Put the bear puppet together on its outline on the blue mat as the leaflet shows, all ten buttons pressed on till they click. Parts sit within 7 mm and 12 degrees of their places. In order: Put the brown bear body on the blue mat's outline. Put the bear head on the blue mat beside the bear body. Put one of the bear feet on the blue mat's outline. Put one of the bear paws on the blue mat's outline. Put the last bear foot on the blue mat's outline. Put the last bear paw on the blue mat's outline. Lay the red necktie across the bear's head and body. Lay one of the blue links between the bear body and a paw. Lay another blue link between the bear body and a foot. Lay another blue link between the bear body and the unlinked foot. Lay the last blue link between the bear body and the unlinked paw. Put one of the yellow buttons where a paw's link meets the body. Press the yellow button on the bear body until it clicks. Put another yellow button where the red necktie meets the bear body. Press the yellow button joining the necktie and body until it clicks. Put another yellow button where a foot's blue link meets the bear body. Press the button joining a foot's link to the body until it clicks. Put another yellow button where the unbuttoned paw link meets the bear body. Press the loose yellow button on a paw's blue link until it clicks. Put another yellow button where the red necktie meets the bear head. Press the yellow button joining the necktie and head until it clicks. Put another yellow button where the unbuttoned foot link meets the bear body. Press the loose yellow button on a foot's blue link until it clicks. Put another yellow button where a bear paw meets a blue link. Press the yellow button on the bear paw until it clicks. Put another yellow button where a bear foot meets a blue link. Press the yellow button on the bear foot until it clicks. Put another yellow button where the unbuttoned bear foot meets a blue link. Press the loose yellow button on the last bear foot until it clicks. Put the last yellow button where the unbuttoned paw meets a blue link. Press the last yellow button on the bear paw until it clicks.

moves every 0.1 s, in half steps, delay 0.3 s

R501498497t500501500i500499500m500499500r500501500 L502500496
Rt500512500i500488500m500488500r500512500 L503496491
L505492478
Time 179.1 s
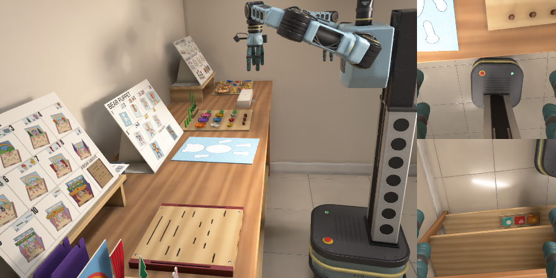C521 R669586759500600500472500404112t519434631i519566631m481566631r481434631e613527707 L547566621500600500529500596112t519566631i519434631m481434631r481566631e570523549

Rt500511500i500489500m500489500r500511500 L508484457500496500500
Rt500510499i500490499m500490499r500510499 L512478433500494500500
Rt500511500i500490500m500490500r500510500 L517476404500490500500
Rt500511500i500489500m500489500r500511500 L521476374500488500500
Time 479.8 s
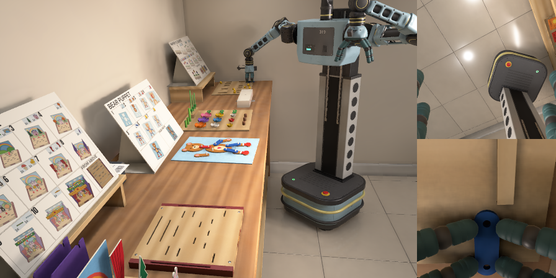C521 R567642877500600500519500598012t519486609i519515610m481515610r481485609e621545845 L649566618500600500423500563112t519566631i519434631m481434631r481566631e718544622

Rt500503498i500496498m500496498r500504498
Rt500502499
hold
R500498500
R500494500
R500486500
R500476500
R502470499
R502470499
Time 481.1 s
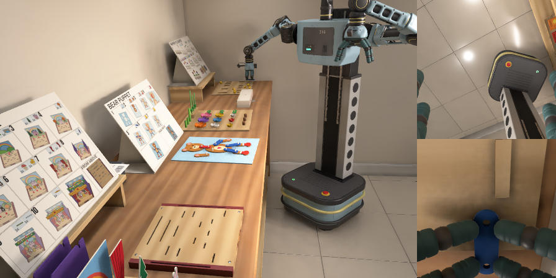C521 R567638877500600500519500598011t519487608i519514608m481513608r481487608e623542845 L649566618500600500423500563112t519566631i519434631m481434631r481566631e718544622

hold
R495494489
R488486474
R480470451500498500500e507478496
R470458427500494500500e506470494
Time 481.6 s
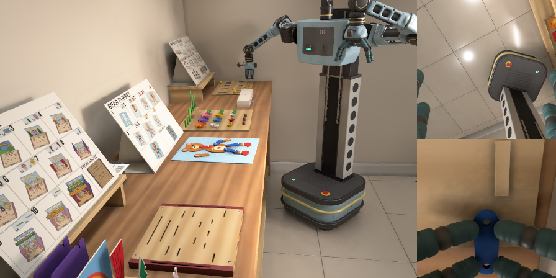C521 R567637877500600500519500598011t519487608i519514608m481513608r481487608e623541845 L649566618500600500423500563112t519566631i519434631m481434631r481566631e718544622

R457448397500486500500e505464492
R446446371500478500500
R438458352497470499500
R436472341497468499500
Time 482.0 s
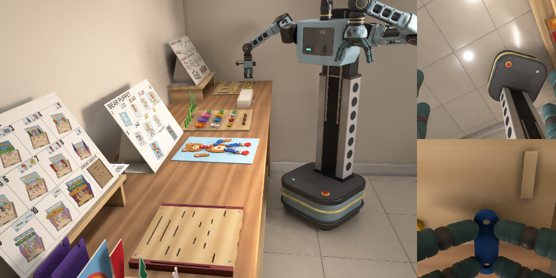C521 R563632869500600501517499599011t519487608i519514608m481513608r481487608e624538844 L649566618500600500423500563112t519566631i519434631m481434631r481566631e718544622

R436484337497466499500e446492501
R436490334497466499500e436504503
R438492333497464499500e423514502
R440494332498464501500e412524500
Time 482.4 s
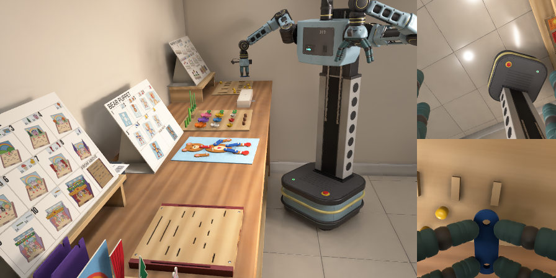C521 R554625846500600501502499600011t519487608i519513608m481513608r481487608e621532843 L649566618500600500423500563112t519566631i519434631m481434631r481566631e718544622

R441496331498466501500e401532494
R443496330498466501500e393542488
R446496330498466501500
R446496330498466501500t500501500i500498499
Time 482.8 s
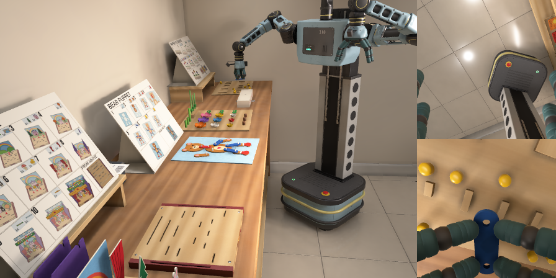C521 R543624819500600501482499598011t519487608i519513608m481513608r481487608e609534843 L649566618500600500423500563112t519566631i519434631m481434631r481566631e718544622

R447498329498466501500m500498499r500503499
R450498330498466501500r500502499
R452500329498466501500m500497499
R455500329498466501500t500502499i500497499r500503498
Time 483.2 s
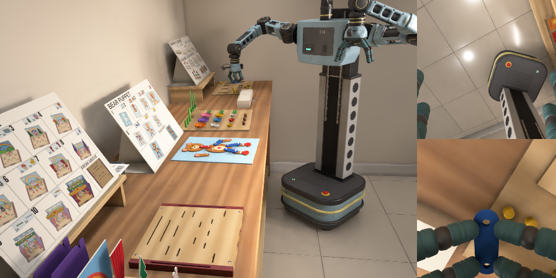C521 R534624792500600501464499593011t519487608i519513608m481513608r481487608e590541840 L649566618500600500423500563112t519566631i519434631m481434631r481566631e718544622

R455502329498466501500m500497498r500504498
R456502328498466501500
R458502327498466501500i500497498
R460504326499464503500m500496498e424544352
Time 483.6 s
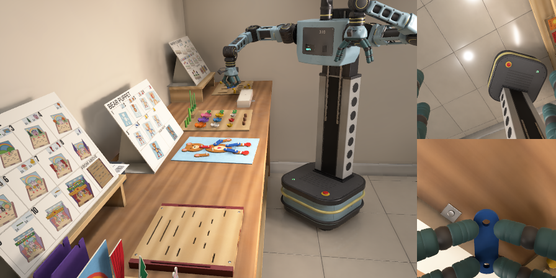C521 R526624764501600501447500585011t519487609i519513608m481513608r481487608e570551828 L649566618500600500423500563112t519566631i519434631m481434631r481566631e718544622

R461504328499464503500e438534345
R462506327498466504500e452524336
R463508329498466504500
R466510332498468504500
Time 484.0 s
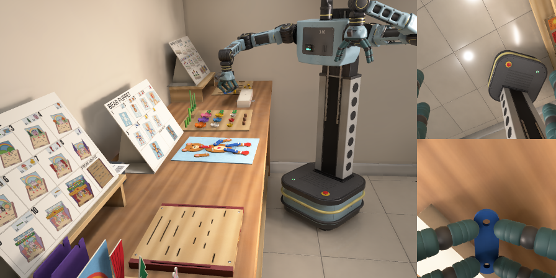C521 R519625736501600501432500573011t519487609i519513609m481513609r481487608e555561807 L649566618500600500423500563112t519566631i519434631m481434631r481566631e718544622

R470510346498474504500
R476510366498482504500
R482506398
R486504430
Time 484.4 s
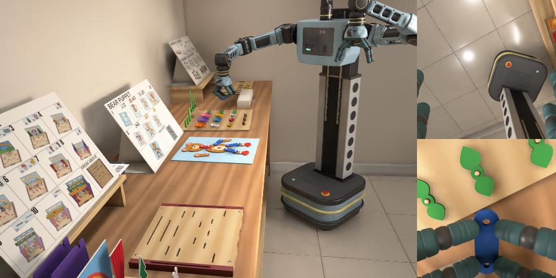C521 R514627708502600501419501559011t519487609i519513609m481513609r481487609e549565779 L649566618500600500423500563112t519566631i519434631m481434631r481566631e718544622

R491502460
R493502481499500503500
Rm500497498r500503498
Rt500501500i500498499
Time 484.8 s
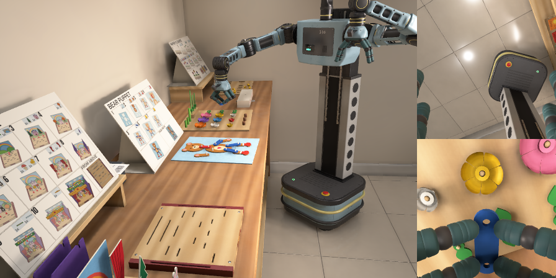C521 R511628691501600500416501554011t519487609i519513609m481513609r481487609e551565757 L649566617500600500423500563112t519566631i519434631m481434631r481566631e718544622

hold
hold
hold
hold
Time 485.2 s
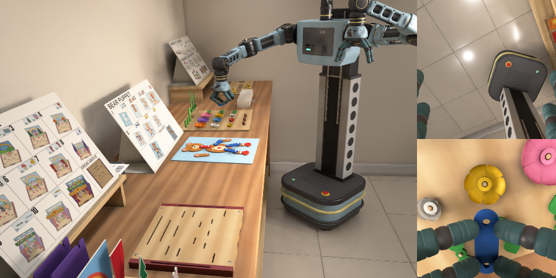C521 R510628689500600500416500554011t519487609i519513609m481513609r481487609e553564753 L649566617500600500423500563112t519566631i519434631m481434631r481566631e718544622

R500500504
R502500506
hold
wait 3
B503503500
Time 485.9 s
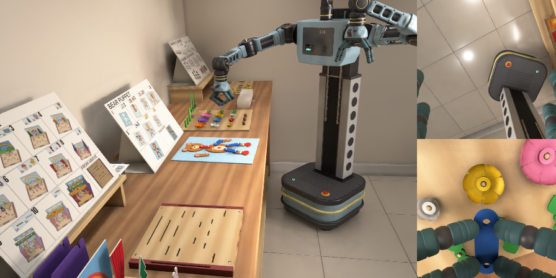C521 R510628690500600500416500554011t519487609i519513609m481513609r481487609e553565753 L649566617500600500423500563112t519566631i519434631m481434631r481566631e718544622

B509508500
B515514499
B521520499
B527526499
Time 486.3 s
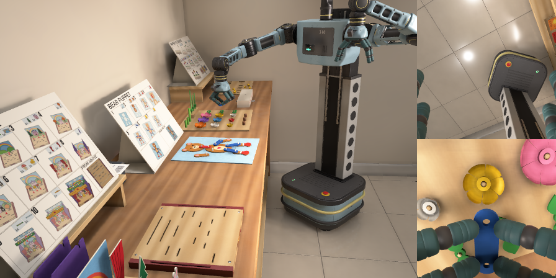C521 R510628689500600500416500554011t519487609i519513609m481513609r481487609e553565753 L649565617500600500423500563112t519566631i519434631m481434631r481566631e718544621

B533530499
B538534499
B542539499
B545543499
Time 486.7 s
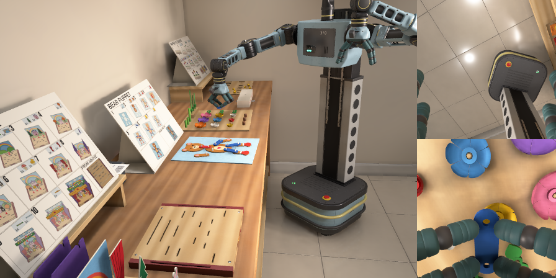C521 R507628676500600500416500555011t519487609i519513609m481513609r481487609e551565741 L646566604500600500423500564112t519566631i519434631m481434631r481566631e716544609

B548545498
B551547498
B552548499
B553549499
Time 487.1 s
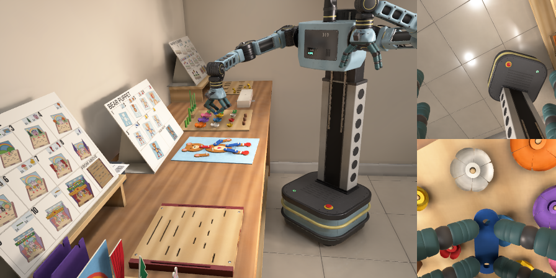C521 R503628652500600500416500555011t519487609i519513609m481513609r481487609e546565718 L641566579500600500423500564112t519566631i519434631m481434631r481566631e711544586

B553549498
B552548498
B550546499
B547544499
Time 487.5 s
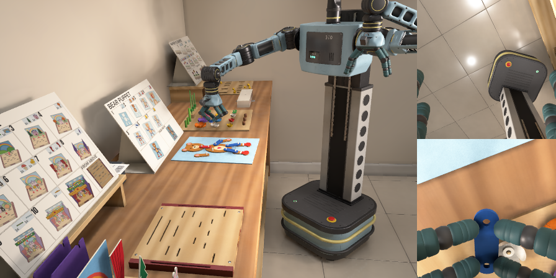C521 R497628623500600500417500555011t519487609i519513609m481513609r481487609e541565690 L635566549500600500423500564112t519566631i519434631m481434631r481566631e705544556

B544542498
B541538498
B537534499
B531529499
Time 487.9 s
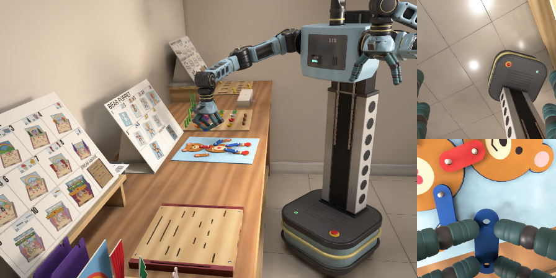C521 R491628595500600500417500556011t519487609i519513609m481513609r481487609e535565662 L629566521500600500424500565112t519566631i519434631m481434631r481566631e699544527

B525524499
B520518500
B514512500
B507507500
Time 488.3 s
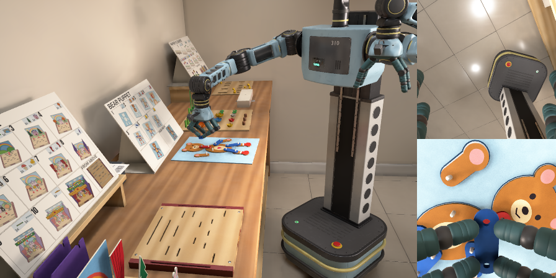C521 R487628576500600500417500556011t519487609i519513609m481513609r481487609e531565641 L624566501500600500424500565112t519566631i519434631m481434631r481566631e694544506

hold
hold
hold
hold
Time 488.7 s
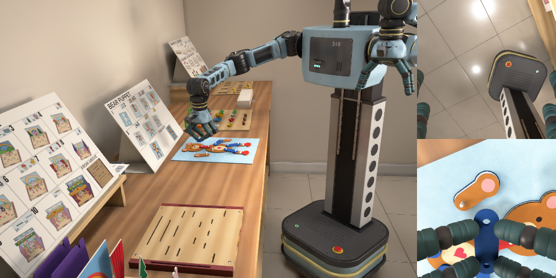C521 R485628569500600500417500556011t519487609i519513609m481513609r481487609e529565633 L623566494500600500424500565112t519566631i519434631m481434631r481566631e692544497

R500500500
hold
hold
hold
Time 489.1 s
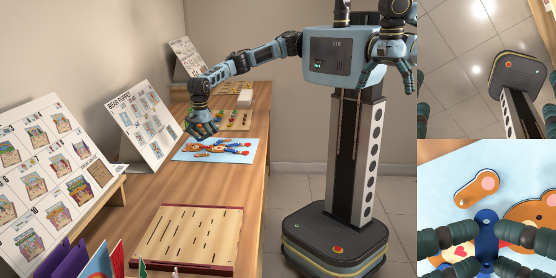C521 R486628570500600500417500556011t519487609i519513609m481513609r481487609e529565632 L623566495500600500424500565112t519566631i519434631m481434631r481566631e692544497

R505506504
R508516505
R510528505500498500500
R512534507
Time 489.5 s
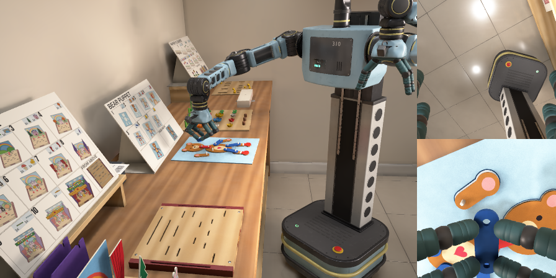C521 R486628570500600500417500556011t519487609i519513609m481513609r481487609e529565632 L623566495500600500424500565112t519566631i519434631m481434631r481566631e692544497

R510532508
R509524506
hold
hold
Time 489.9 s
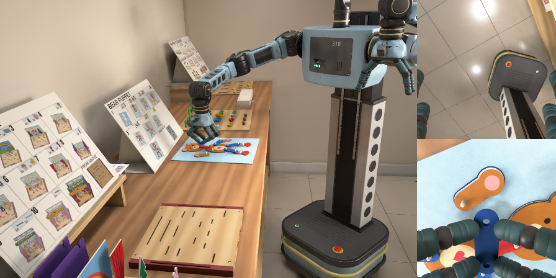C521 R487632570500600500417500555011t519487609i519513609m481513609r481487609e529566633 L623566495500600500424500565112t519566631i519434631m481434631r481566631e692544497

R502502503
hold
hold
hold
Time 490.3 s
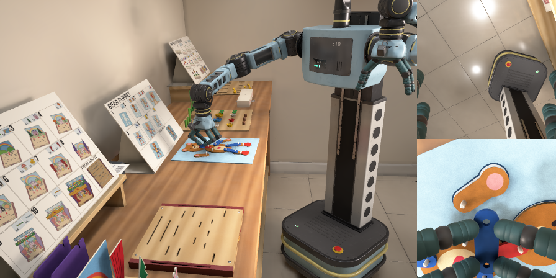C521 R488635570500600500417500555011t519487609i519513609m481513609r481487609e530568634 L623566495500600500424500565112t519566631i519434631m481434631r481566631e692544497

R503498501
R505500497
R507500493
R509502492
R511502491
R511502491
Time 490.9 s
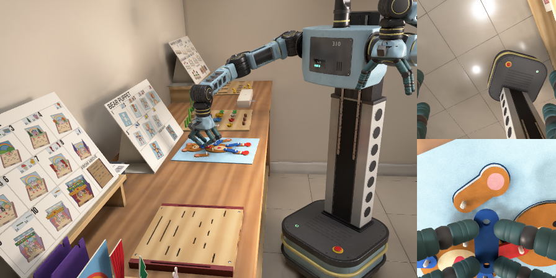C521 R488635570500600500417500555011t519487609i519513609m481513609r481487609e530568634 L623566495500600500424500565112t519566631i519434631m481434631r481566631e692544497

R510502489
R510504489498498501500
R511504491
R509506492
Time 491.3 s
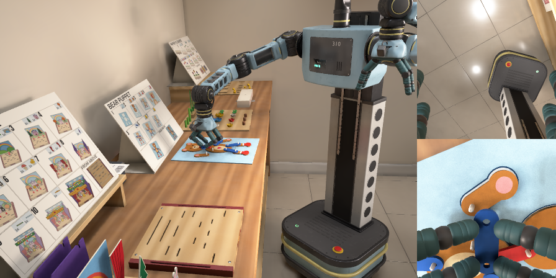C521 R489636568500600500417500555011t519487609i519513609m481513609r481487609e530568632 L623566495500600500424500565112t519566631i519434631m481434631r481566631e692544497

R508506495
R505506497
R504508500
R503508501
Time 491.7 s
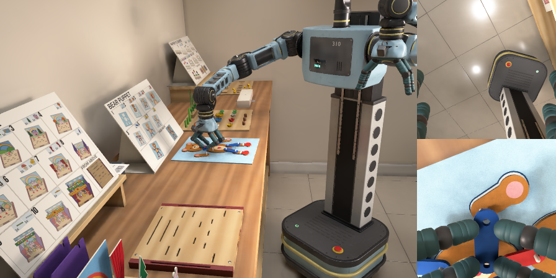C521 R491636566500600500416500554011t519487609i519513609m481513609r481487609e531568631 L623566495500600500424500565112t519566631i519434631m481434631r481566631e692544497

R502508503
R502508503
R500510504
R501510502
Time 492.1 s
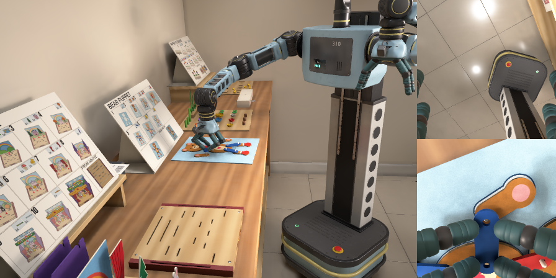C521 R491638566500600500416500554011t519487609i519513609m481513609r481487609e531569630 L623566495500600500424500565112t519566631i519434631m481434631r481566631e692544497

R501510502
R501510502
R500510504
R500508504
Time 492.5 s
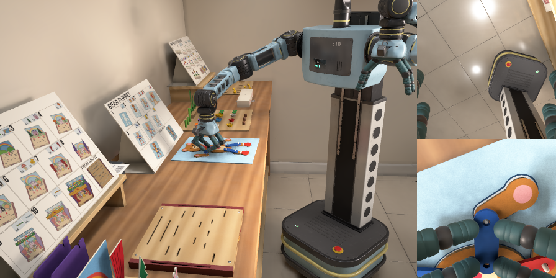C521 R491639566500600500416500554011t519487609i519513609m481513609r481487609e531570630 L623566495500600500424500565112t519566631i519434631m481434631r481566631e692544497

hold
hold
hold
R501498502i500499499m500498499r500502498
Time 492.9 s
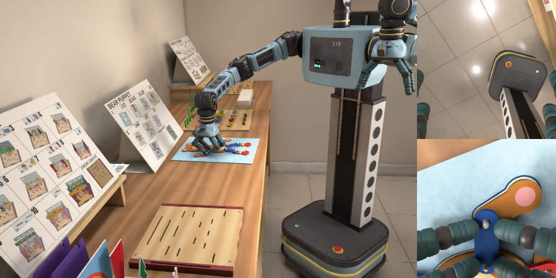C521 R491641566500600500416500554011t519487609i519513609m481513609r481487609e532570630 L623566495500600500424500565112t519566631i519434631m481434631r481566631e692544497

Rt500501500i500499500m500499500r500501500
Rt500499500i500501500m500501500r500499500
Rt500496500i500504500m500504500r500496500
Rt500494500i500506500m500506500r500494500
Rm500505500
Rt500497500
hold
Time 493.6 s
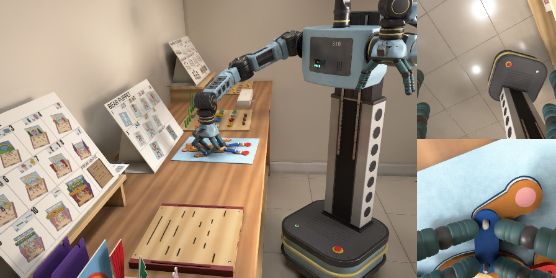C521 R491641566500600500416500554012t519486609i519514609m481514609r481486609e532570629 L623566495500600500424500565112t519566631i519434631m481434631r481566631e692544497

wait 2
R502492503
R502486503
R502472503
R499460503
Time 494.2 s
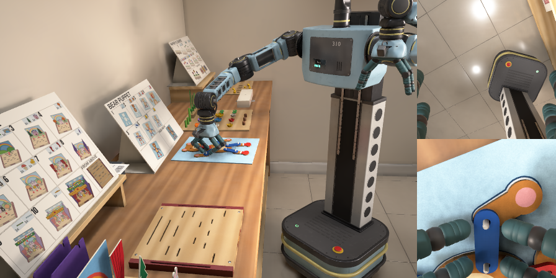C521 R491641566500600500416500554023t519481609i519519609m481519609r481481609e532570629 L623566495500600500424500565112t519566631i519434631m481434631r481566631e692544497

R499450503
R501446502
R502452503
R502466503
